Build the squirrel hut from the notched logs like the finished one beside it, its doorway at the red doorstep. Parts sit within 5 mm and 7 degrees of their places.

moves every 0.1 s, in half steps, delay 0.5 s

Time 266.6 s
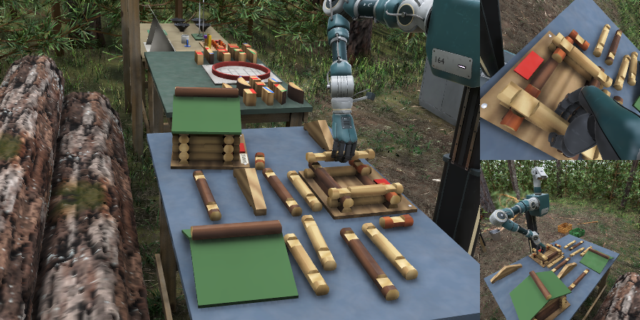C524 R589674666491595530522531408029t515525624i521568625m504569626r487568622l472566609e588566733

hold
R502498498
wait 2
R502506498500498500500
R502516500500494502500
R502522500500494502500t500521494r501495498
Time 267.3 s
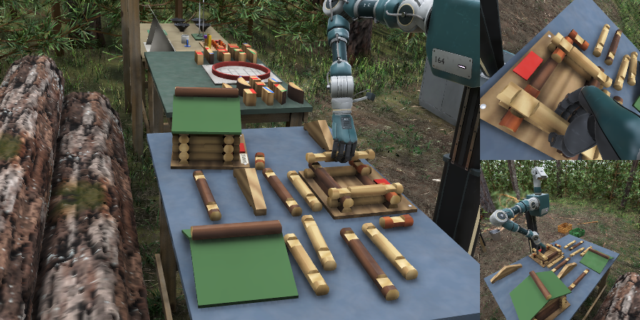C524 R589674665491595530522531408029t515525624i521568625m504569626r487568622l472566609e588566733

R502522500
R502518498
R502514500
R502510500i499490498r500497499
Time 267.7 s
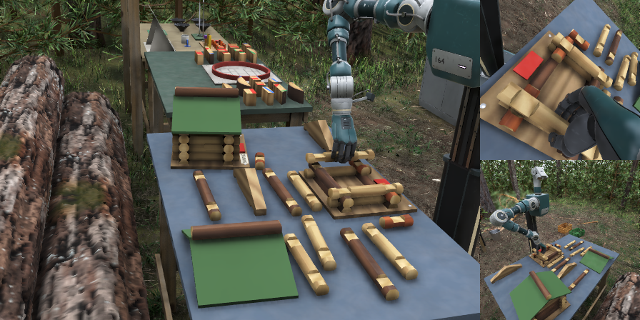C524 R589675665491595530523531408029t515525624i521568625m504569626r487568622l472566609e588567733

R504508498t500520495
Rt500510498i500495499m500497499r500498500
R502498500t500499500i501500500m500499500r500499500
Ri501501500m500501500r500501500l500501500
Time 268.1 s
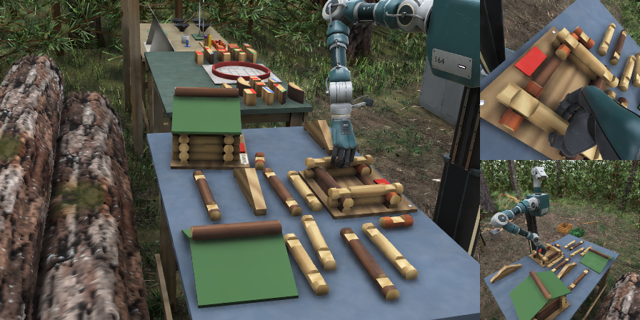C524 R588679666490595530524531408029t515525624i521568625m504568625r488567622l472566609e588571733

Rt500499500i500502500m500502500r500502500l500502500
Rt500499500i500503500m500503500r500503500l500503500
Rt500497500i500503500m500504500r500504500l500504500
Rt500492500i500508500m500508500r500509500l500513500
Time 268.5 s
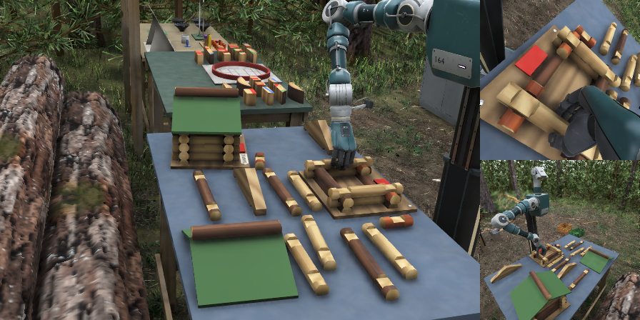C524 R588680665490595530525531408029t515524624i521569625m504569626r488568622l472566609e588572733

Rt500493500i500506500
Rl500509500
hold
R504492498i499501500r500501500
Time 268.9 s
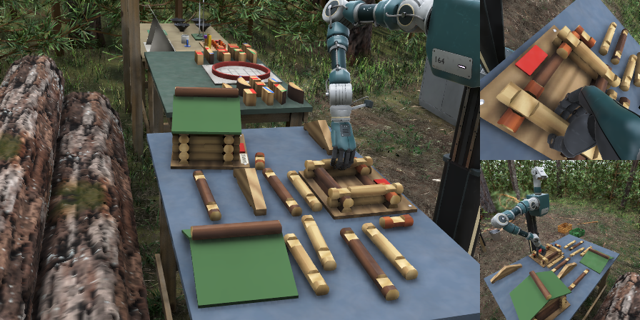C524 R588680666490595530524531408034t515522624i522571625m504571626r488570622l472568609e588572733

R504472498l500501500
R493452495500504500500
R470440486498512500500
R445440477496524499500
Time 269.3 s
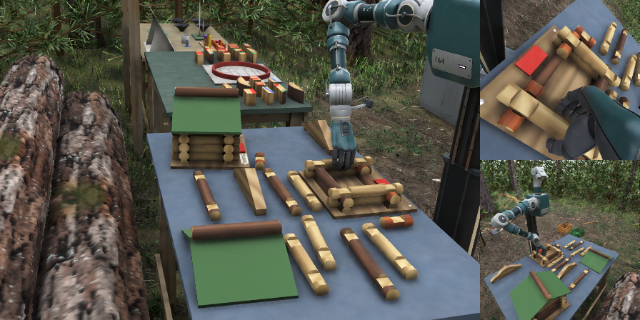C524 R588680666490595530524531408048t515515624i522578625m504578626r488578622l472580609e588572733

R424452469494532499500
R413464465492536499500
R410474461492538499500
R410480461492538501500
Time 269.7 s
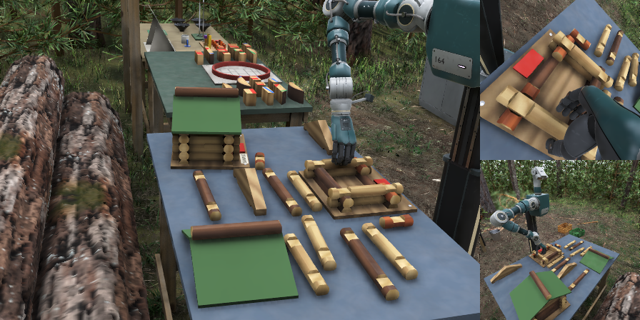C524 R587673665490595530522531408049t515515624i521578625m504579626r488579622l472581609e588568733

R411486463492538501500
R411490463492538503500
R411492463494538503500
R413494463494538503500
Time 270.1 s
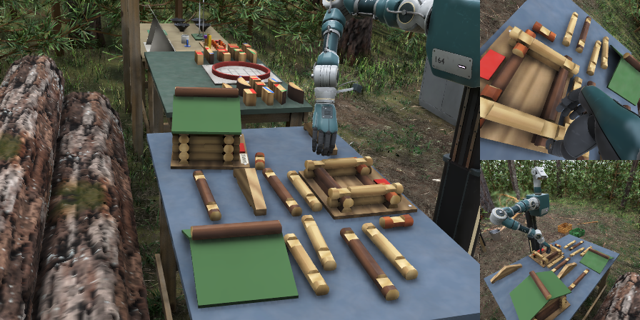C524 R571664658498597526500526403049t515515624i521578625m504579626r488579622l472581609e587563733

R413496463492538503500e481546474
R411498463493538505500
R413500463495538505500
R413502463495538507500
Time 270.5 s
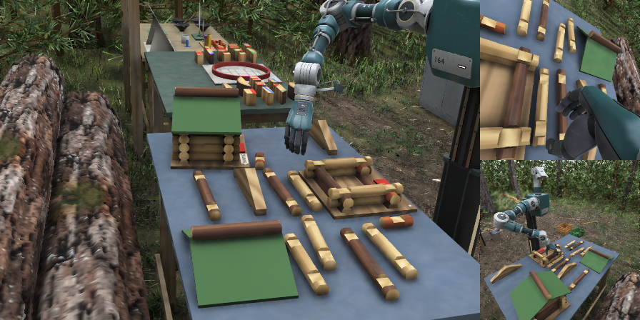C524 R551661650504598520473521406049t515515624i521578625m504579626r488579622l472581609e585571731

R413504463495538507500
R413506463495538507500
R413508463495538507500
R413512465495538509500
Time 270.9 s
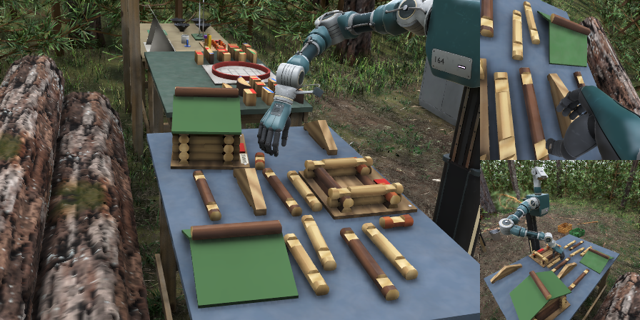C524 R532661642508599513448515416049t515515624i521578625m504579626r488579622l472581609e581582725

R413518465495538509500
R413522463497538508500
R413528463497538508500
R419538466497536508500
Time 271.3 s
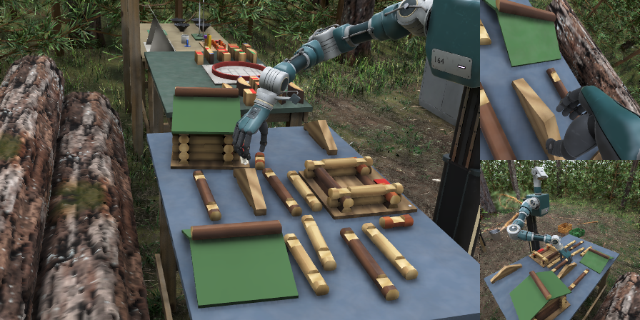C524 R513662634507599507426510434049t515515624i521578625m504579626r488579622l472581609e576594714

R434548472499530508500
R453554480501522508500
R476554489501512506500
R494546497
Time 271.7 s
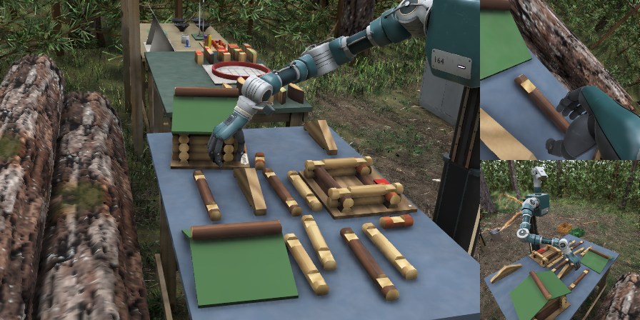C524 R494666626504600502410505457049t515515624i521578625m504579626r488579622l472581609e571604699

R502526502e498502486
R504508501
hold
hold
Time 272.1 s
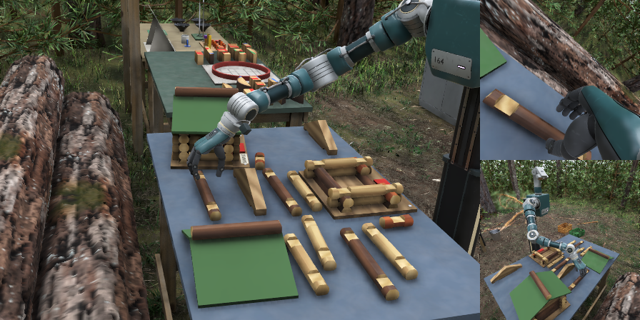C524 R481677621501600500403501476049t515515624i521579625m504579626r488579622l472581609e567611681

hold
hold
R504498501
hold
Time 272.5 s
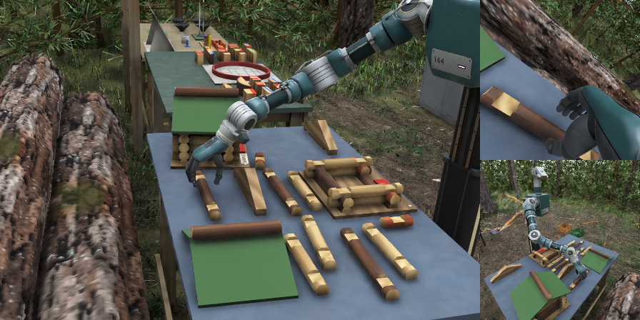C524 R480681621500600500403500476049t515515624i521579625m504579626r488579622l472581609e567612677

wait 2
R504514500
R504532500500502498500
R504538500
R504532498
R504524500
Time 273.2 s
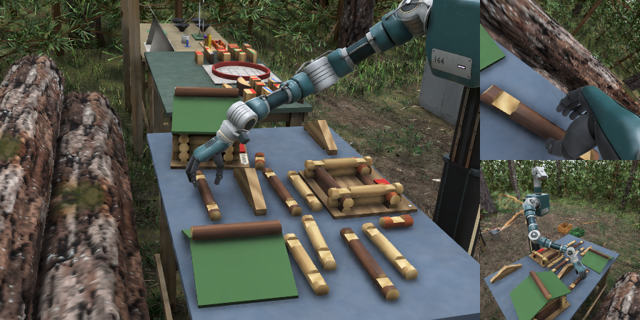C524 R480681621499600501403500476049t515515624i521579625m504579626r488579622l472581609e568612677

R504518500t500503500i500497500m500496500r500497500l500498500
R502510500t500509500i500492500m500491500r500491500l500492500
R502506500t500512500i500488500m500487500r500488500l500489500
Rt500512500i500488500m500487500r500488500l500489500
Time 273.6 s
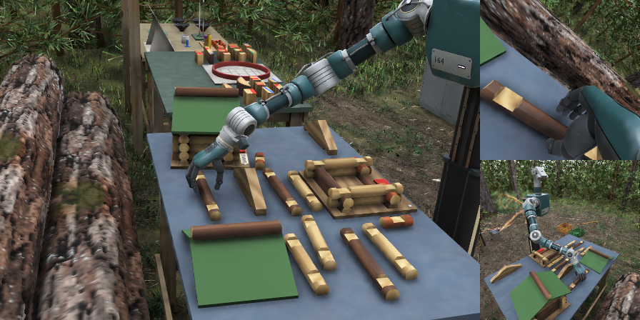C524 R480687621501600500403501477049t515515624i521579625m504579626r488579622l472581609e568613674

Rm500494499r500494500l500489500
Rt500504499i500498500m500498499r500498499l500494500
Rt501514496i500496498m500497498r500497499l500496500
Rt502522494i500492497m500495498
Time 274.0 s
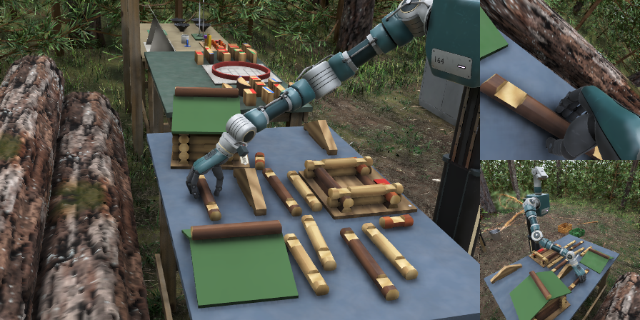C524 R480691621501600500403501477043t515518625i521575625m504575626r488576622l472579609e568614672

Rt502523493i500490497m500494498
R504494498t501523493i500488497m500492497l501499500
R504476498l501498500
R506454499r501496499
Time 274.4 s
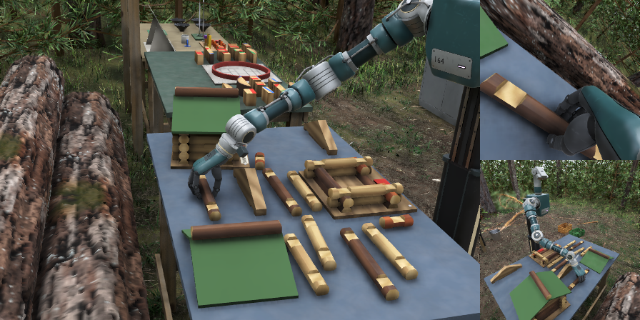C524 R480692621500600500403500477030t515522625i521567626m504567626r487567622l472565609e568614671

R512432499l500499500
R524420495
R543414491
R565422488e507486556
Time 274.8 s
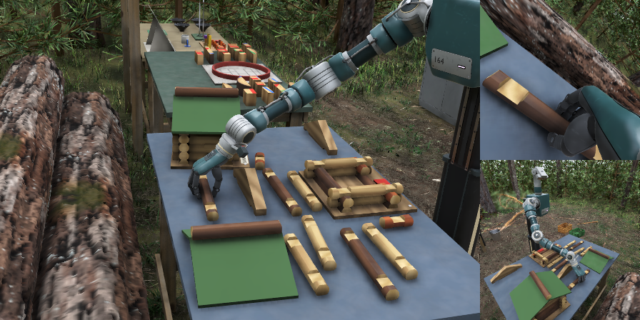C524 R480692621501600500403501477028t516525624i521568625m504567626r487567622l472564609e568614671

R583434484t499522494e511488553
R590446481
R596460478
R600470477
